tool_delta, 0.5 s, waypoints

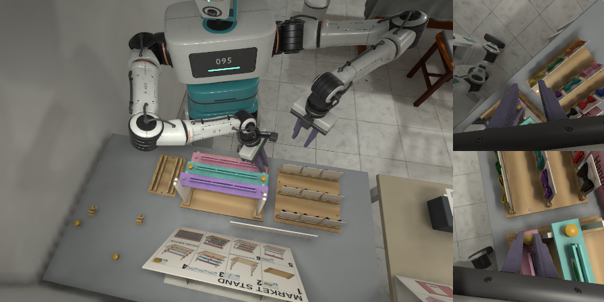R 129 858 380, 33 92 -20, -51 0 -86, 19. L 250 722 426, 0 100 0, 72 0 -69, 40. Base. Camera 1730, -2 88 47, 100 2 0

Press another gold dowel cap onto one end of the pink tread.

R502500496500500500515 L500500500 B500500500
